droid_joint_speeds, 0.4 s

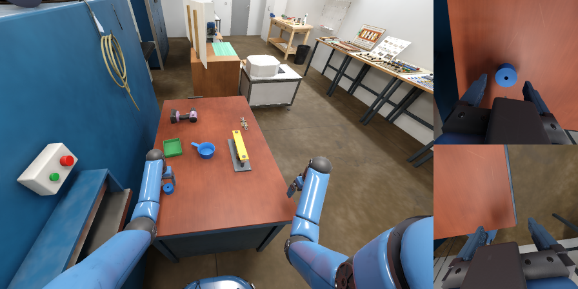R joints 33 16 99 0 -114 -33, 446 -457 127, 0 0 -100, 0 -100 0, 94. L joints 0 30 67 0 -97 0, 611 217 75, -1 0 -100, 0 -100 0, 80. Torso joints 830. Base. Head -6 45. Camera 111 -9 858, 70 -8 -71, -11 -99 0

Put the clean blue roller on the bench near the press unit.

[0.00, 0.00, 0.00, 0.00, 0.00, 0.00, 0.00, 0.00, 0.00, -0.03, 0.00, 0.03, 0.00, 0.15, 0.000, 0.000, 0.000, 0.000, 0.00, 0.00]
